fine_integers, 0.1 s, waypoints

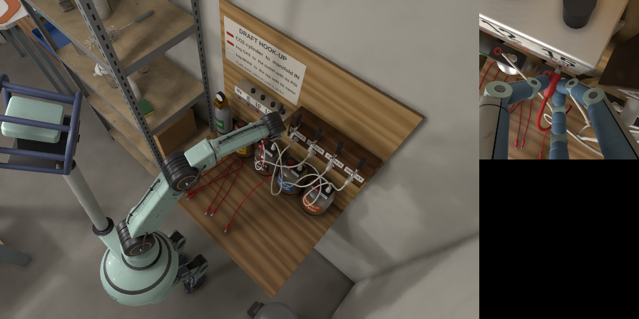R 648 -116 382, 45 23 -86, -3 -96 -28, 6, tips 0 -23 145, 5 1 147, -4 2 146. Base. Camera 4 -505 1444, 36 33 -87, 68 -74 0
64757,-11556,38249,-27926,1441,-6649,604,0,-2304,14493,540,76,14696,-404,214,14638,0,0,0

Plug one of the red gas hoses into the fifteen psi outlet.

65487,-11525,38180,-27516,1776,-8201,3625,0,574,12924,-3282,-1919,10794,3173,-1806,10842,-28,3,-5
